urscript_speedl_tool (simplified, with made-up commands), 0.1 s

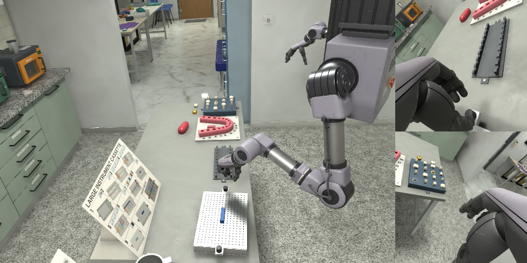R 547 615 1823, 0 100 0, -78 0 62, 96, tips 15 -12 123, 26 105 124, 5 106 125, -16 106 122, -40 102 103. L 79 832 1044, -3 100 3, 60 4 -80, 30, tips 15 -25 124, 23 -70 125, 5 -69 125, -11 -40 65, -27 -38 58. Base. Camera 946, -4 50 87, 100 8 0

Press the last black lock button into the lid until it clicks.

right: speedl(in_tool([0.000, 0.000, 0.000, 0.00, 0.00, 0.00]), a=5)
right: rq_move(0)
right: set_thumb([0.000, 0.000, 0.000])
right: set_index([0.000, 0.000, 0.000])
right: set_middle([0.000, 0.000, 0.000])
right: set_ring([0.000, 0.000, 0.000])
right: set_little([0.000, 0.000, 0.000])
left: speedl(in_tool([0.070, 0.068, -0.075, -0.09, 0.04, 0.00]), a=5)
left: rq_move(166)
left: set_thumb([0.000, 0.000, 0.000])
left: set_index([0.000, 0.000, 0.000])
left: set_middle([0.000, 0.000, 0.000])
left: set_ring([0.001, -0.002, 0.010])
left: set_little([0.000, 0.000, 0.000])
set_base([0.000, 0.000, 0.00])
